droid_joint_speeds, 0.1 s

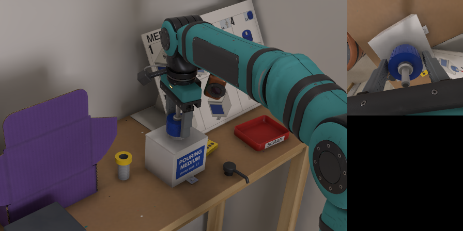R joints 28 5 97 0 77 87, 626 -306 932, 0 0 -100, 91 -42 0, 62. Camera 20 561 1639, 49 -68 -54, -79 -61 5

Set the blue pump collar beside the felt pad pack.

[0.00, 0.01, -0.02, 0.00, 0.04, 0.16, 0.44]
